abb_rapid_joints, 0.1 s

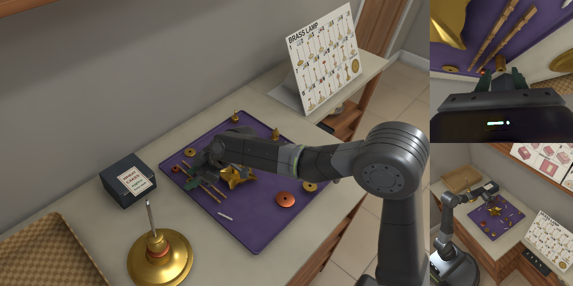R joints -4 35 74 27 40 -45, 697 56 47, 52 33 -79, -54 84 0, 46. Torso joints 234. Base. Camera 265 489 835, 43 -54 -72, -78 -63 1
MoveAbsJ [-4.3,34.5,74.4,27.5,39.7,-44.6], vmax, fine, tool0;
g_MoveTo 45.8;
Set_torso [233.6];
Set_base [0.0,0.0,0.0];

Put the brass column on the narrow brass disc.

MoveAbsJ [-4.3,35.2,75.2,28.3,38.4,-45.6], vmax, fine, tool0;
